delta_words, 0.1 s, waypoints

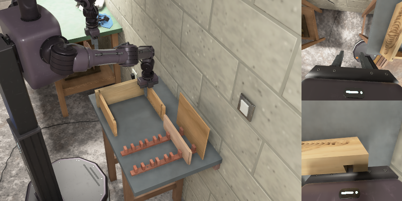R -13 1259 1453, 0 100 0, 91 0 42, 14. L -319 1047 1635, 0 100 0, 41 0 -91, 50. Base. Camera 1286, 0 67 74, 100 0 0

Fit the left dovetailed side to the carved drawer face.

R right 0 tipaway 0 open 26 L right 1 tipaway 0 B500500500
